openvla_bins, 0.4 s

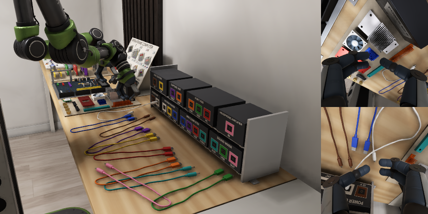R -148 -31 1350, 3 92 40, -80 -21 56, 18, tips 0 -18 129, 12 17 131, -12 17 131. L -275 -125 1511, -2 95 31, 90 15 -40, 21, tips 0 20 130, 12 -18 131, -12 -18 131. Base. Camera 1305, 0 -93 -36

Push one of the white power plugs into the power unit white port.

134 141 129 128 126 127 55 128 124 128 128 131 128 128 132 128 128 128 128 128 128 128 43 128 128 128 128 128 128 128 128 128 128 128 128
